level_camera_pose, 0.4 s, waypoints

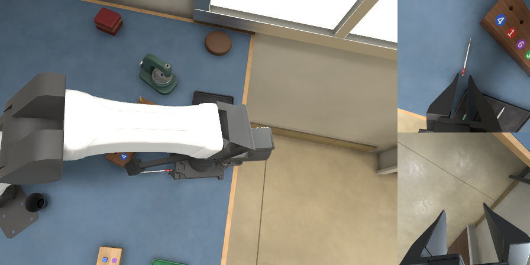R 265 493 -181, 0 100 3, -55 -2 84, 75. L -14 585 116, -19 98 -1, -9 -1 100, 20. Camera 1372, 8 94 32, 100 -8 0
R566623205500600503445498584075 L497646279481598499491499600020

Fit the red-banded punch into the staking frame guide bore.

L497647279475597499490499600020
